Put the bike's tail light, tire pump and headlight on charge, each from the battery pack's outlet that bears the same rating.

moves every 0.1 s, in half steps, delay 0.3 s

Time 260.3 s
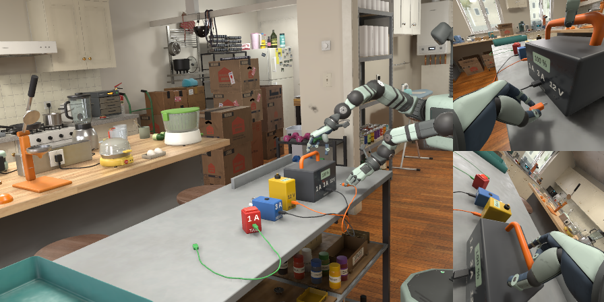C511 R587597697491599486400491503044t512501604i512579605m505537562r491534556e667542748 L617632687450575543564500576001t515471604i513452605m505463553r492464546e696567639

R506536495 L486504501495494496500
R506544495502498496500i501498500 L480506500495492496500
R506548495 L481506501496494495500
Rm500500505 L484506502
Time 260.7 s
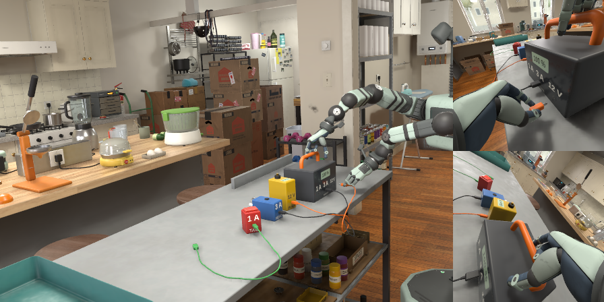C511 R586600696497598478400498503044t512501604i512578605m505537559r491534556e665546749 L615632688450577540562500578001t515471604i513452605m505463553r492464546e695567642

R509548496 L488504504
Ri500499500m500500506 L491502504
Rm500500507 L491500504
Rm500500508
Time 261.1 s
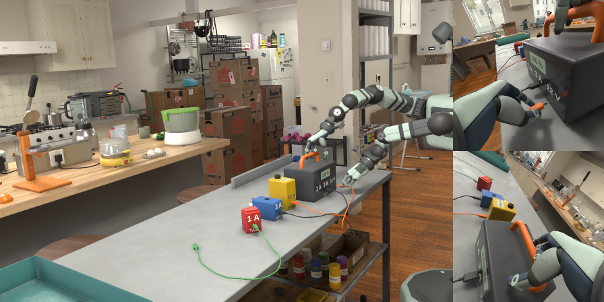C511 R586600696495598479400496503043t512501604i513577605m505537558r491534556e665546748 L612633689451579537560500580001t515471604i513452605m505463553r492464546e693568646

L496500501
Rm499500508 L496502501
Rm499501508
hold
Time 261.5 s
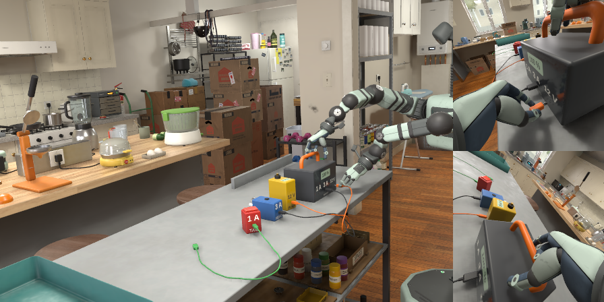C511 R586600696495598479400496503043t512501604i513577605m506536559r491534556e665546748 L612633689451579537560500580001t515471604i513452605m505463553r492464546e692568647

Rm500501509 Lt500492498i501507498
Ri500500501m500502509
Rm500502509
hold
Rm500503509
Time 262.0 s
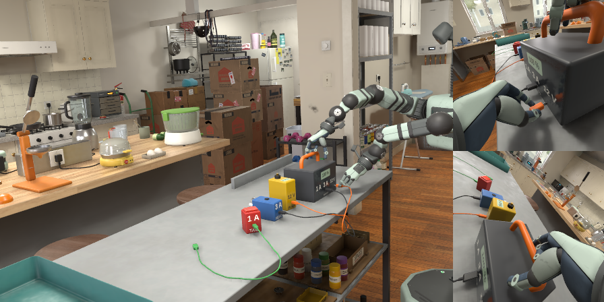C511 R586600696495598479400496503043t512501604i513577605m505535560r491534556e665546748 L611633689451579537560500580001t514471604i513451605m505463553r492464546e692568647

Ri500497500 L495504496
Ri501497500 L492504496
Ri501497500m499503509
Ri501497500 L494504499
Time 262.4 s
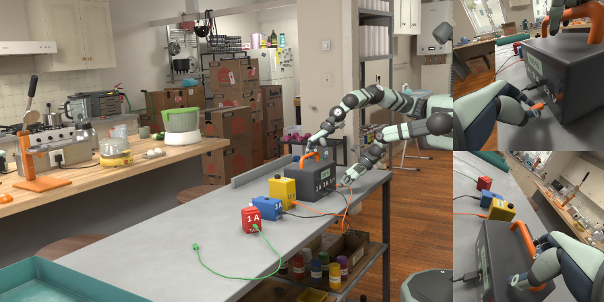C511 R587600696495598479400496503044t512501604i512579605m506536561r491534556e665546748 L611633689451579537560500580001t514471604i513451605m505463553r492464546e692568647

hold
Rm500503510
hold
hold
hold
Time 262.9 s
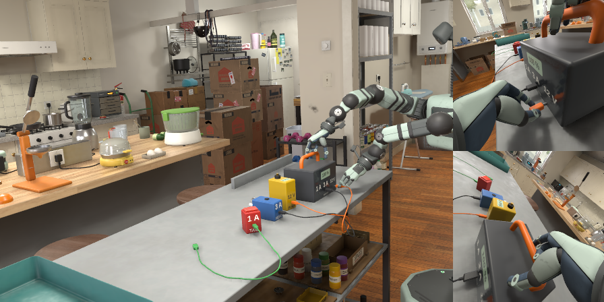C511 R587600696495598479400496503043t512501604i513578605m505536562r491534556e665546748 L611633689451579537560500580001t514471604i513451605m505463553r492464546e692568648

Ri501497501
Rm499504509
hold
hold
hold
hold
Ri500496501
hold
Ri500495501
hold
Ri501495500
Rm500505509
Ri501495500
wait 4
Rm500504510
hold
Rm499504510
Ri502495501
